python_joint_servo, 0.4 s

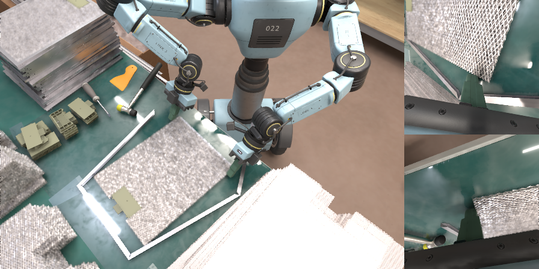R joints -36 125 19 140 67 -70 128, 342 -357 18, 29 -35 -89, 76 65 -1, 0. L joints 92 -3 -103 64 83 -45 115, 568 -158 21, 40 -45 -80, -52 61 -60, 0. Torso joints 114. Camera 920 -262 842, -52 1 -86, 2 100 0
right.servo_j([-0.631, 2.181, 0.339, 2.450, 1.168, -1.226, 2.231])
right.gripper.move(0.000)
left.servo_j([1.614, -0.058, -1.800, 1.116, 1.446, -0.778, 2.000])
left.gripper.move(0.000)
torso.move(0.114)

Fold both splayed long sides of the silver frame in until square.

right.servo_j([-0.663, 2.207, 0.370, 2.425, 1.175, -1.202, 2.241])
right.gripper.move(0.002)
left.servo_j([1.594, -0.059, -1.786, 1.088, 1.471, -0.772, 1.948])
